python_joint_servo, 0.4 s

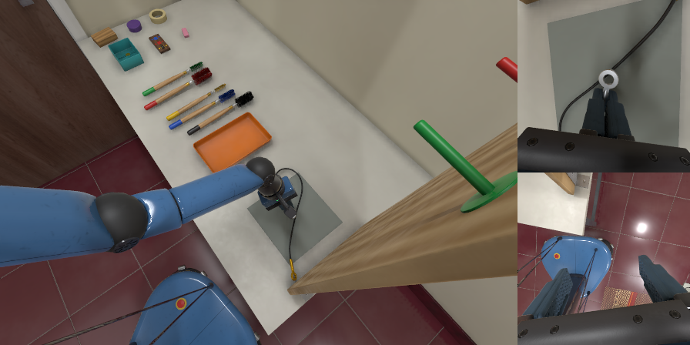R joints 11 -33 141 4 -99 157, 257 -235 231, 15 3 -99, 23 -97 0, 94. L joints -12 21 51 20 -55 68, 578 43 53, 24 -34 -91, -86 35 -36, 7. Torso joints 801. Base. Camera 322 -64 828, 32 29 -90, 71 -71 2
right.servo_j([0.183, -0.582, 2.459, 0.062, -1.734, 2.743])
right.gripper.move(0.094)
left.servo_j([-0.212, 0.368, 0.886, 0.357, -0.963, 1.191])
left.gripper.move(0.007)
torso.move(0.801)
base.move(0.000, 0.000, 0.000)

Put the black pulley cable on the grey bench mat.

right.servo_j([0.183, -0.583, 2.460, 0.062, -1.734, 2.743])
left.servo_j([-0.380, 0.357, 0.819, 0.320, -0.830, 1.357])
left.gripper.move(0.000)
